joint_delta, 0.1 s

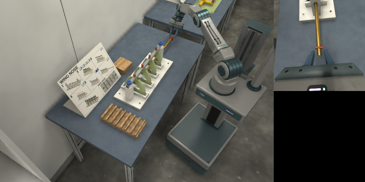R joints 115 68 -12 49 32 88 -143, -183 -577 93, 48 11 -87, 22 -97 0, 34. Torso joints 530. Base. Camera 1114 244 1255, -46 -43 -78, -68 73 0

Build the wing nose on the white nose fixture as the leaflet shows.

R501510502499500491497500 B500500500
